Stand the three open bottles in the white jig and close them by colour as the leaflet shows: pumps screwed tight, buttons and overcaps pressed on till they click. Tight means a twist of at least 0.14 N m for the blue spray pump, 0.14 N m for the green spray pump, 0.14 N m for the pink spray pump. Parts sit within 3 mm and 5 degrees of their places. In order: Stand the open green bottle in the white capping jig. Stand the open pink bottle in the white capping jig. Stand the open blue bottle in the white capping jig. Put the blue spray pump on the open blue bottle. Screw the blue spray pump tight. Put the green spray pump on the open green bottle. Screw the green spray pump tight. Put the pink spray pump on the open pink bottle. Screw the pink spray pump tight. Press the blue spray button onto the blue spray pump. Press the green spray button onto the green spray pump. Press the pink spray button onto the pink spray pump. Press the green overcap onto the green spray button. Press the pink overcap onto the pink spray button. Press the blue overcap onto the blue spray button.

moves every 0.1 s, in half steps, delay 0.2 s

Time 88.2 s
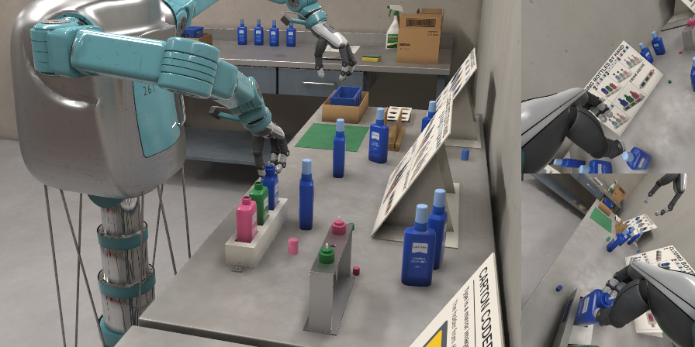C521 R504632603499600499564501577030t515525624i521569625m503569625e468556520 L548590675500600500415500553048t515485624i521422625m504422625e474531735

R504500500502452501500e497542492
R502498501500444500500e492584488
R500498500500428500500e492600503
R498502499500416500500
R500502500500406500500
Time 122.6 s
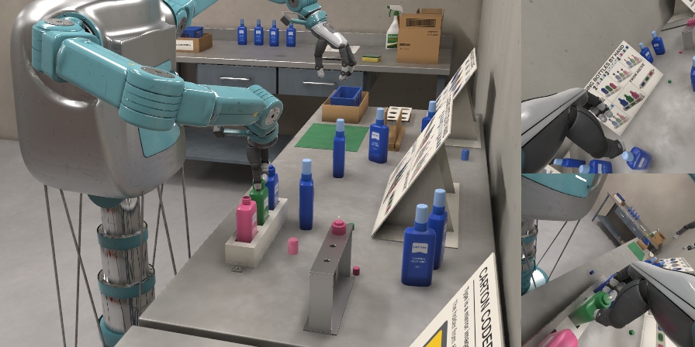C521 R498631581500600499509501600032t515523624i521570626m504570626e455566505 L548590676500600500415500553048t515485624i521422625m504422625e474531735

R499500502498394499500e558496585
R500500500498394499500
R500500500498394499500
R500500500498412499500e532488570
R500500500496452498500
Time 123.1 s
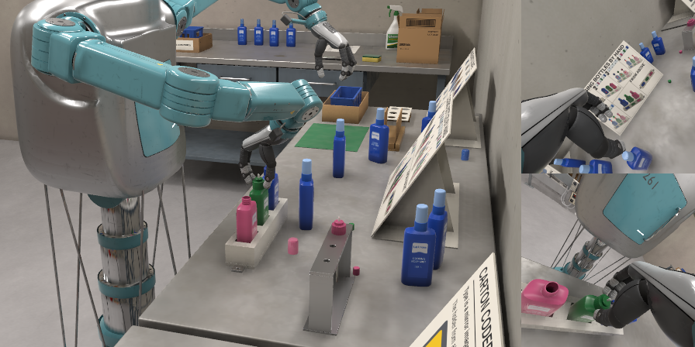C521 R498631581500600501418499558032t515523624i521570626m504570626e469569524 L548590676500600500415500553048t515485624i521422625m504422625e474530735

hold
R501500498
hold
Rt501505500i500494500m500494500
hold
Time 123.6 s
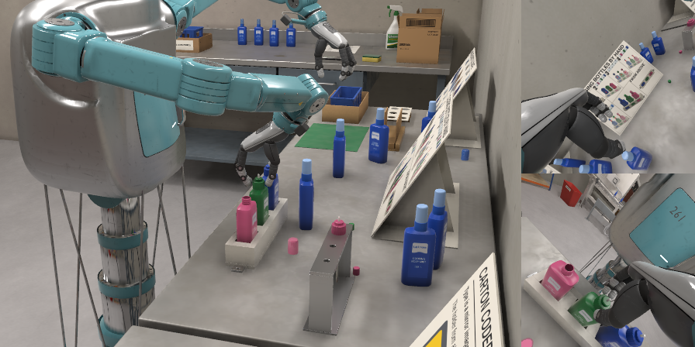C521 R497631581500600500402500521032t515523624i521570626m504570626e473567534 L548590675500600500415500553048t515485624i521422625m504422625e474531735

Rt500505500i500494500m500494500
Rt500499500i500499500m500494500
Rt500499500m500494500
Rt500504499i500496499m500499499
Rt501513497i500491498m500498498
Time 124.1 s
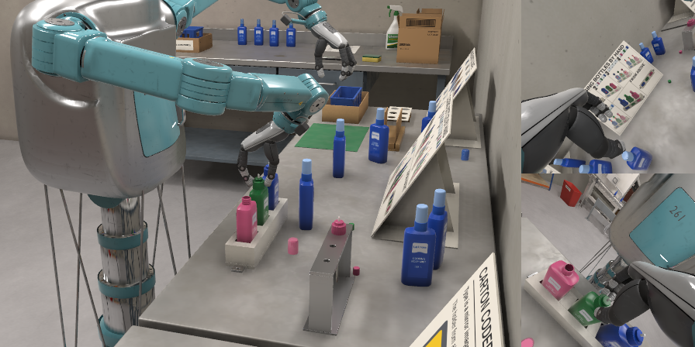C521 R498631581500600500402500521023t515527625i521565626m504564626e473567534 L548590676500600500415500553048t515485624i521422625m504422625e474531735

Rt501518496i500489497m501497498
R500500500500522500500t501516496m501496498
R500502500500564500500i499489497m500495498
R501502498500598500500t502516496e463508422
R501500498502612501500t503517495i499488496m500494498
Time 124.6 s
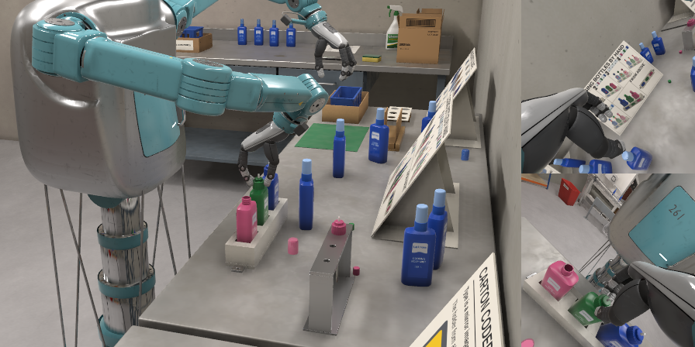C521 R498631581500600500404500527020t515528624i522563626m504562625e473568533 L548590676500600500415500553048t515485624i521422625m504422625e474531735

R501500498502616501500t504519494i499487495
R501502498500616500500t504521493i499486495m501493497e437494413
R501502498500608500500
R501500498503594499500i499485495e458468446
R501502498503584499500
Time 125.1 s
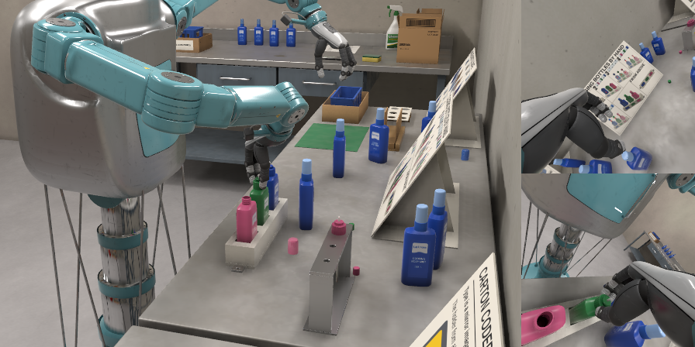C521 R498631581500600499469501595019t514529624i521563625m504562625e460569511 L548590676500600500415500553048t515485624i521422625m504422625e474531735

R501502498500576500500
R498502499500570500500e489466485
R498502499500568500500
R497502501500570500500
R498502499500580500500
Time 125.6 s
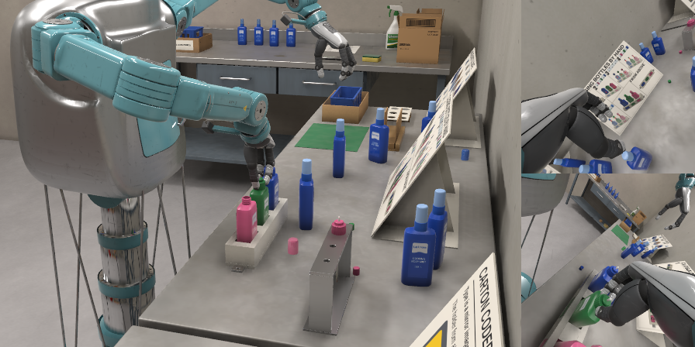C521 R498631581500600500543500590019t514529624i521563625m504562625e453560501 L548590676500600500415500553048t515485624i521422625m504422625e474531735

R501502498500590500500
R501502498500602500500
R503502499500610500500e534558553
R503502499500612500500
R501502498498610499500t507521493m500492497
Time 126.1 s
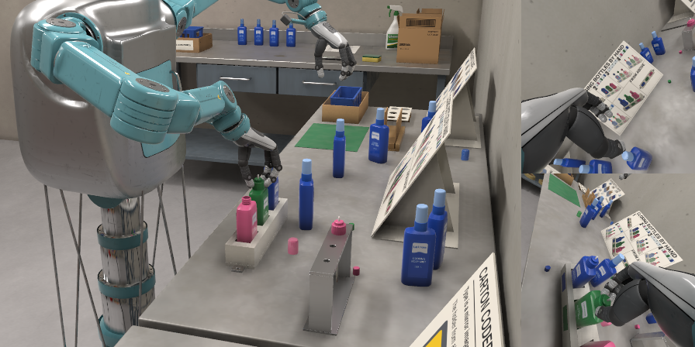C521 R497631581499600500593500536019t514529624i521563625m504562625e452572503 L548590676500600500415500553048t515485624i521422625m504422625e474531735

R499502497497598501500t510521493i499487495e542546582
R499502497499582502500e538518570
R497502497499566502500t514521494i498488496e536492554
R498500499498554499500e534478544
R499500502497534501500t515521494i498485495
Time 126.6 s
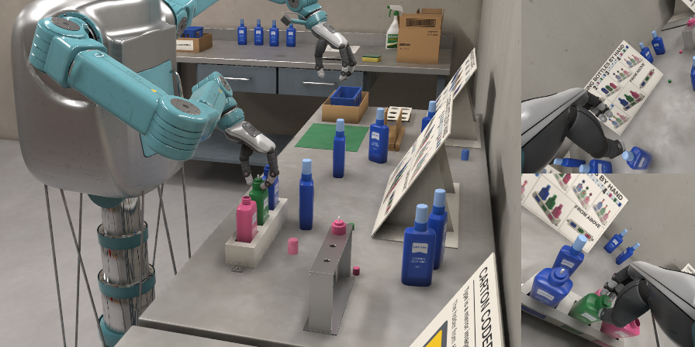C521 R498631581500600501586501448018t508530623i523562625m504562625e462583522 L548591676500600500415500553048t515485624i521422625m504422625e474531735

hold
R498500499500504500500
Rt513521493
R498502499500502500500e504494502
R500502500499524502500e517476516
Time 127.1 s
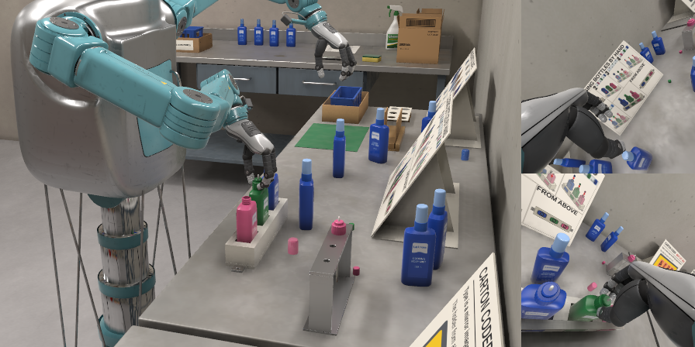C521 R498631581500600500570500428018t512529624i523562626m504562625e467581528 L548590676500600500415500553048t515485624i521422625m504422625e474531735

R500500500499552502500e532454537
R500500500500550500500t514521493i497484494e528458536
R500500500500526500500m500495499
hold
hold
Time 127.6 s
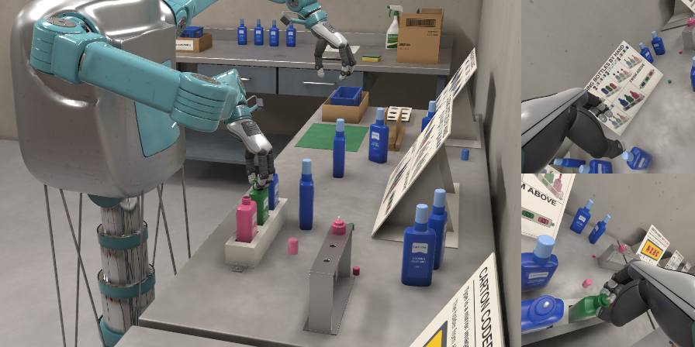C521 R498631581500600500550500413018t512529624i523563626m504560625e471573533 L548590676500600500415500553048t515485624i521422625m504422625e474531735

R500500500500532500500e511482520
R502500501500560500500e518472536
R502500501500546500500
R500500500500518500500
Rt503520493m501493496
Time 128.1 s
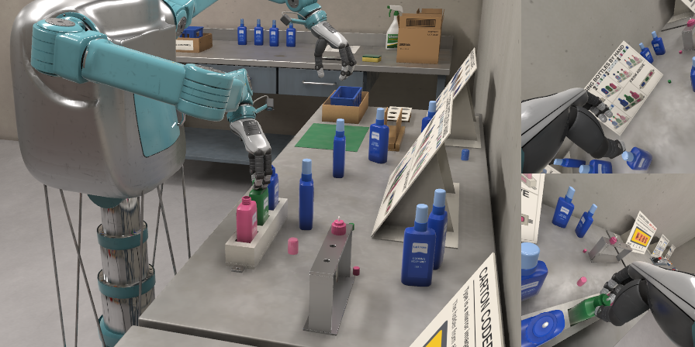C521 R498631581500600500528500404019t516529624i523563626m503561626e474570538 L548590676500600500415500553048t515485624i521422625m504422625e474531735

hold
R497500501t497514496i498490497m501492497
Rt496516495i498489496m501491497
Rt498508498i499494498m501495499e502492501
Rt501500500i501500500m500500499
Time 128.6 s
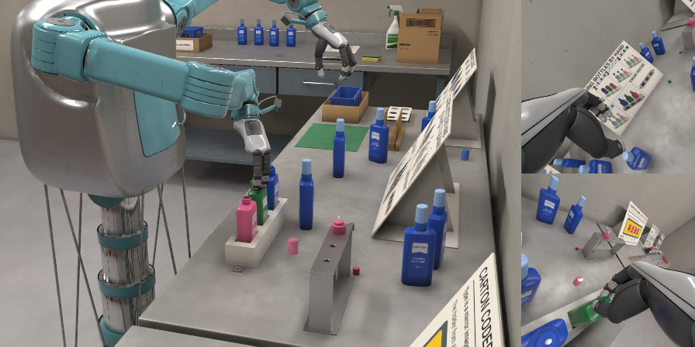C521 R498631581500600500521500402012t525533623i521559624m503562625e474570539 L548590676500600500415500553048t515485624i521422625m504422625e474530735

Rt501499500i501501500m500501500e504488502
Rt501499499i501501499m500501499
Rt500498499i500501499m500502499
Rt500498500i500502500m500503500
Rt496490501i499510501m500509500
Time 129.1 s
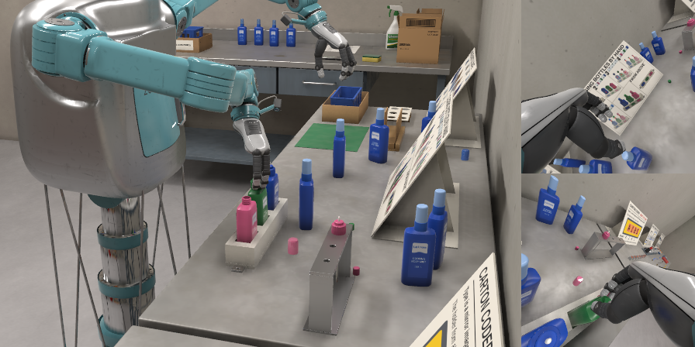C521 R498631581500600500520500402017t525531624i522561625m503563626e475568539 L548590676500600500415500553048t515485624i521422625m504422625e474531735

Rt493491501i499513500
Rt492493501i499509500
Rt494498500i500503500
Rm501500500
Rt498500500
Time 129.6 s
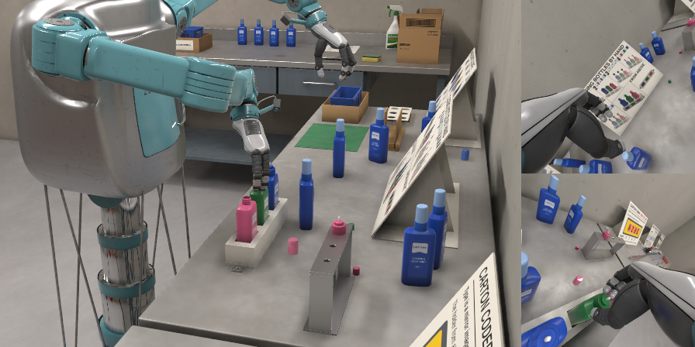C521 R498631581500600500521500402037t519521624i521573625m503572625e475568539 L548590676500600500415500553048t515485624i521422625m504422625e474531735

hold
hold
R500480500t500497500i500502500m500503500e504476500
R501462498e507452499
R502454496500490500500e505438489
R502458490500478500500t500499500e500436480
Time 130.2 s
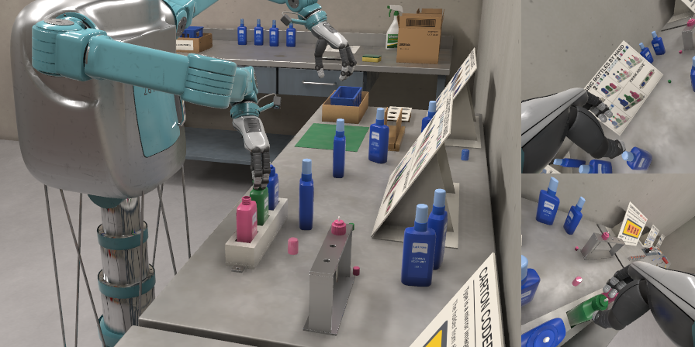C521 R498629581500600500521500402040t515520624i521574625m504574625e475566539 L548590676500600500415500553048t515485624i521422625m504422625e474531735

R502472484501470498500e495450476
R503486482501464498500
R504492480501460498500
R504492480501460498500
R504492480501460498500
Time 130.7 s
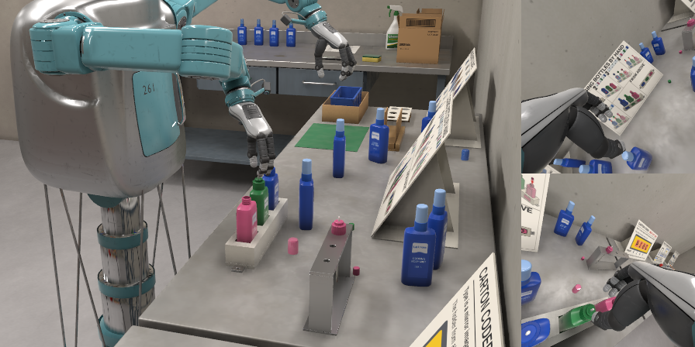C521 R498621578501600501544500410042t515518624i521575625m504576625e475552534 L548590676500600500415500553048t515485624i521422625m504422625e474530735

R505492478501460498500
R505492478501460498500
R505494478501462498500e472476452
R507494479501462498500e471484455
R507494477501460498500e464494446
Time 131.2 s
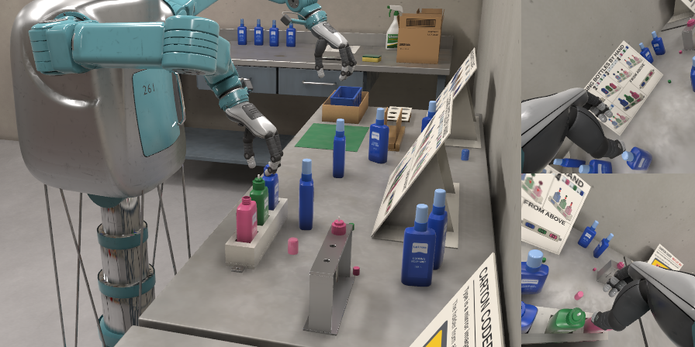C521 R500619572502600502574500432042t515518624i521575625m504576625e469547522 L548590676500600500415500553048t515485624i521422625m504422625e474530735

R507494477499460497500
R508492475499462497500
R510494476501462498500
R510496476501460498500
R510494476499460497500e455490457
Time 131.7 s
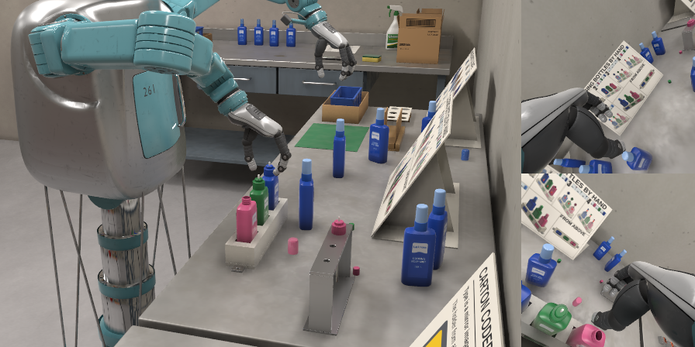C521 R502617566503600503593498463042t515518624i521575625m504576625e460544509 L548590675500600500415500553048t515485624i521422625m504422625e474531735

R511494474499460497500e454486464
R511496474501460498500e454488466
R511498474501460498500e455490468
R516496472499462497500
R516496472499462497500
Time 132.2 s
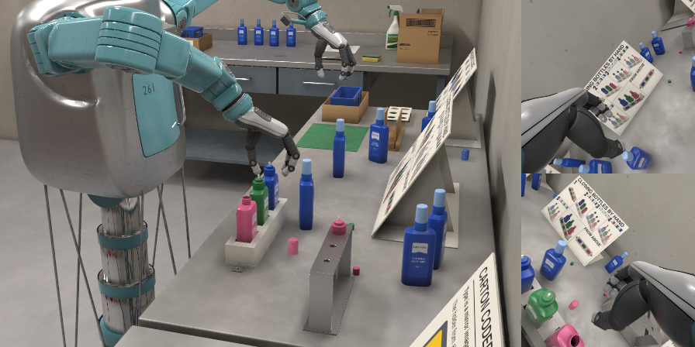C521 R504616560504600504600496499042t515518624i521575625m504576625e448542498 L548590676500600500415500553048t515485624i521422625m504422625e474531735

R516496472499460497500
R517498470499460497500e472496484
R520498467498460499500e479506487
R523500466498460499500e490508494
R527500466499460497500e497514497
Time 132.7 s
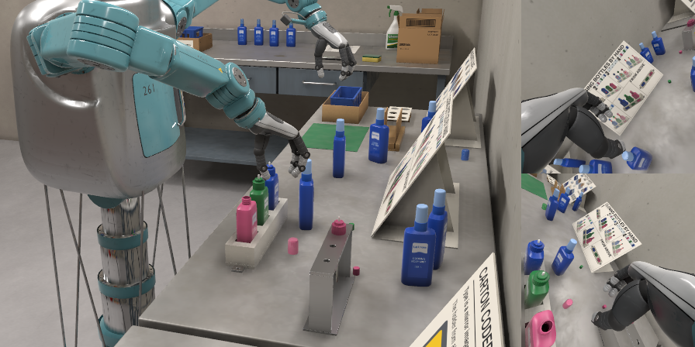C521 R508616553504600504595495532042t515518624i521575625m504576625e439539493 L548590676500600500415500553048t515485624i521422625m504422625e474531735

R531502463496460498500e500524496
R534504460496460498500e510532498
R537506457496460498500
R549510451497460501500
R557514446497460503500
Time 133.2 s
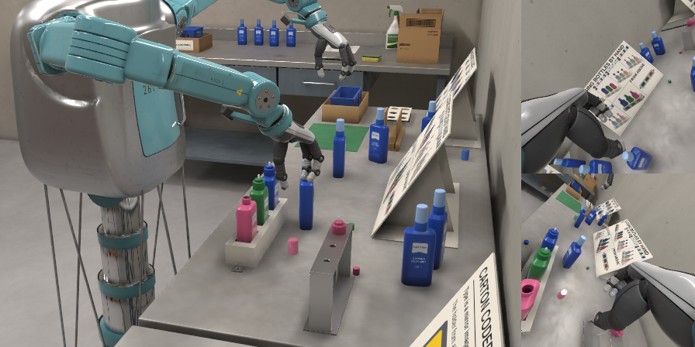C521 R517616542504600503575495566042t515518624i521575625m504576625e439544491 L548590676500600500415500553048t515485624i521422625m504422625e474530735

R560516445497462503500
R562516446495468502500
R552518454495474502500
R531526472497484501500
R515524485498492499500
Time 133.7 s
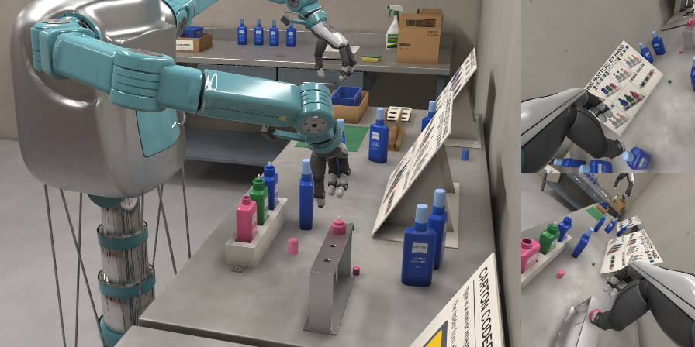C521 R530619529500600502552498585042t515518624i521575625m504576625e452557500 L548590675500600500415500553048t515485624i521422625m504422625e474531735

R505514493
hold
R501500498
hold
hold
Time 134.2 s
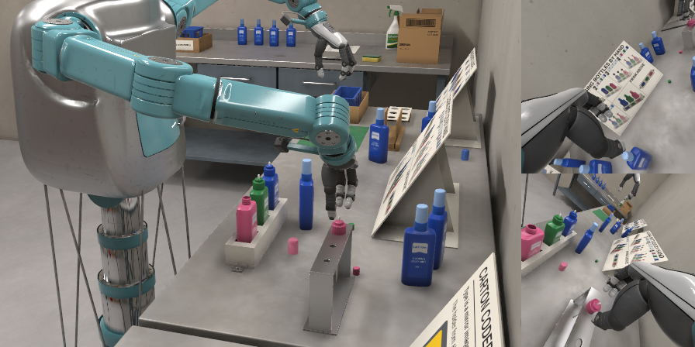C521 R535624526500600501545499589042t515518624i521575625m504576625e458562507 L548590676500600500415500553048t515485624i521422625m504422625e474531735

R501512503497500501500t500501500
R504526506t500506500i500497500m500498500
R504534506t500502500i500499500
R504534502t500505500i500497500e508512512
R500532500t500511498i500493499m500496499
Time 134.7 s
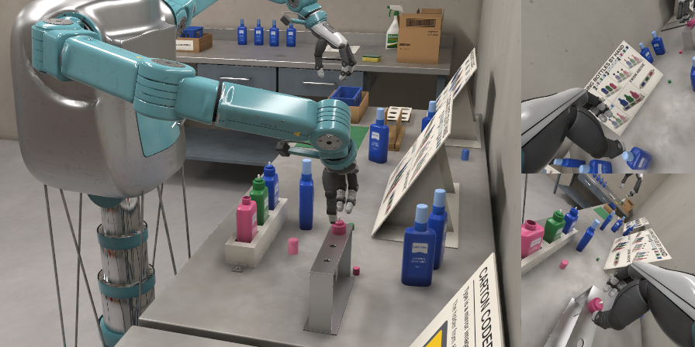C521 R535627526499600500545501589038t516521624i521574625m504575625e459563508 L548590676500600500415500553048t515485624i521422625m504422625e474531735

R500524500t500499500i500499500m500499500
R500514500
hold
R500502500
Ri500501500
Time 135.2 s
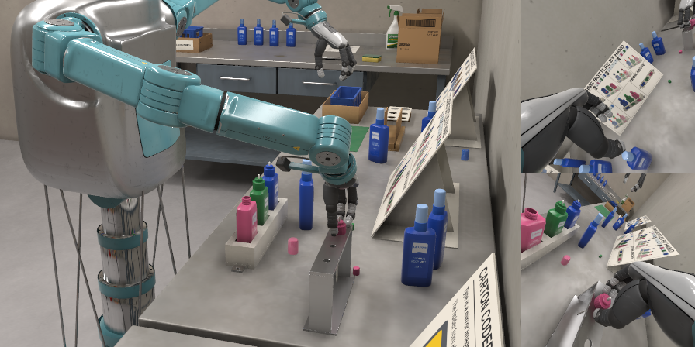C521 R535633526500600500545500589033t515524624i521571625m504572625e460566510 L548590676500600500415500553048t515485624i521422625m504422625e474531735

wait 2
Rt500504500i500496500m500496500
hold
Rt500504500i500496500m500495500
Rt500504500i500496500m500496500
Ri500496500m500496500
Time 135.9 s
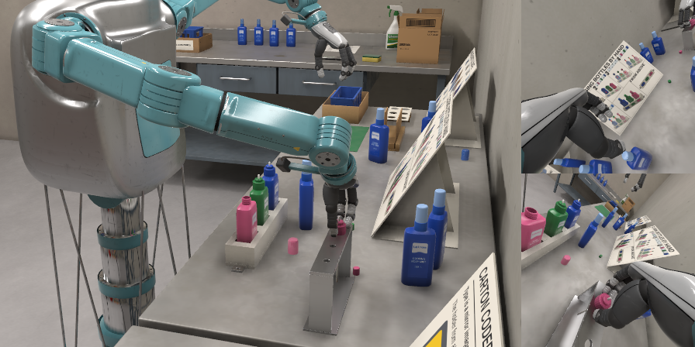C521 R535633526500600500545501589031t516524624i521570625m504570625e461566510 L548590676500600500415500553048t515485624i521422625m504422625e474531735

Rt499504500i500496500m500495500
Rt499504500i500496500m500495500
Rt500499500i500501500m500495500
Rt501503499i500499499m500500499
Rt501508498i500496499m500500499
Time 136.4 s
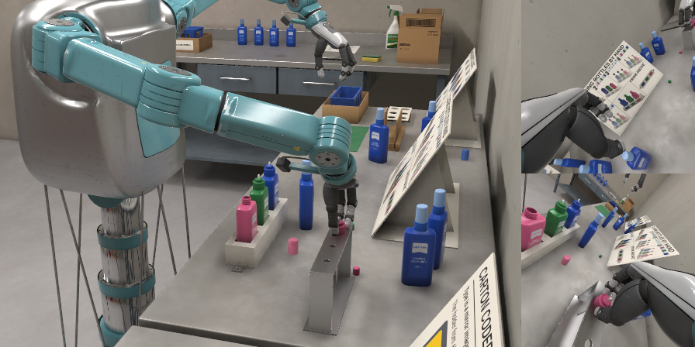C521 R535633526500600500545500589022t515527625i521565625m504564625e461566510 L548590676500600500415500553048t515485624i521422625m504422625e474531735

R500490500t500507498i500497499
R500472500t500505499
R500444500m500498499
R500416500
R499396502
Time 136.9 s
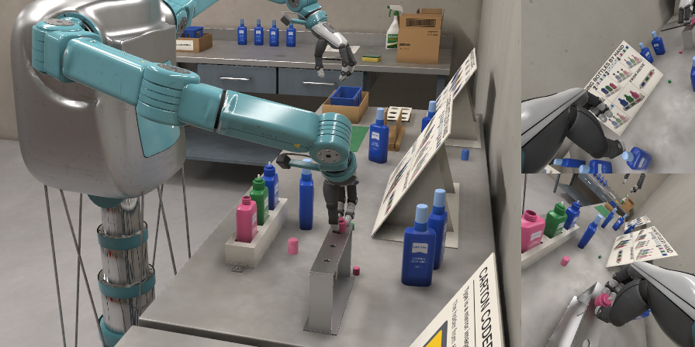C521 R535631526500600500545501589021t515529624i522565625m504564625e460565509 L548590676500600500415500553048t515485624i521422625m504422625e474531735

R500388500e494438489
R498388504500496500500e497436497
R495390507500486500500
R486396512500476500500
R477408519499466502500t500505499i499497500
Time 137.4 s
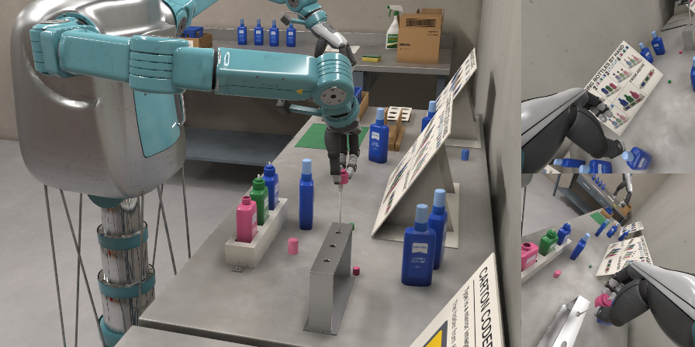C521 R535605527500600499544501590021t515528624i522565625m504564625e458550506 L548590676500600500415500553048t515485624i521422625m504422625e474531735

R467424527499462502500t500506499i499496500
R461442531502462501500t500507498i499495499
R456458534502462501500e496476498
R453472535499460502500m500497500e492478499
R452480536499460502500t501507499i500495499
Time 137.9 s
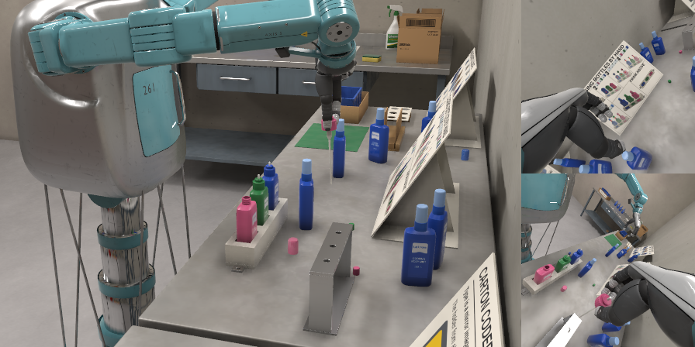C521 R529582532500600499516501599021t515529624i521565625m504564625e459541508 L548590676500600500415500553048t515485624i521422625m504422625e474531735

R450488538501462503500
R449490539502462501500
R447498539500462500500
R449502539500462500500
R452506538501462503500e498496499
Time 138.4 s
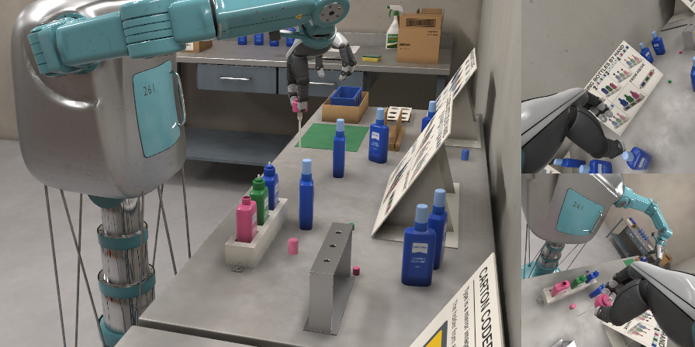C521 R516577542500600499480501598021t515528624i521564625m504563626e456538506 L548590676500600500415500553048t515485624i521422625m504422625e474531735

R455510535501460503500
R458512534502460501500
R459518531502462501500
R462520528499462502500
R468524526499462502500
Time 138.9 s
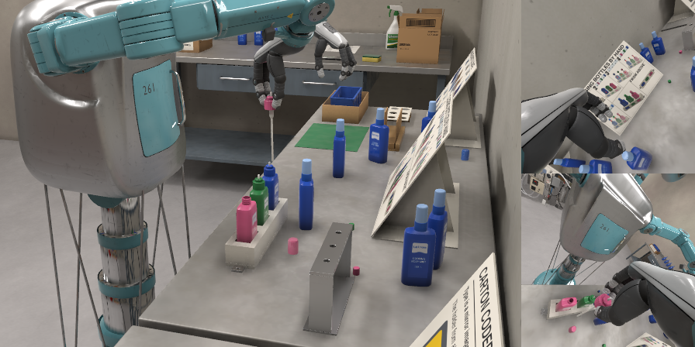C521 R503578552500600499447501585021t515528624i521564625m504563626e455538505 L548590676500600500415500553048t515485624i521422625m504422625e474531735

R470530524500462500500
R474536520500462500500e514510512
R479540515501462503500
R485546511501462503500
R490552509500462500500
